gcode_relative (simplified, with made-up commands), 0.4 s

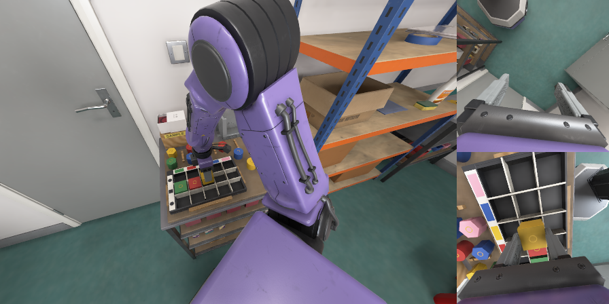R 406 -290 863, 0 0 -100, -85 53 0, 49. L 429 402 1100, 0 0 -100, 0 100 0, 94. Base. Head -50 47. Camera 101 -62 1380, 44 -53 -73, -77 -64 0

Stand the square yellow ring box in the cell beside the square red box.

T1 G91 G1 X0.0 Y-0.2 Z-30.1 A-0.3 B-0.3 C0.0 S43.9
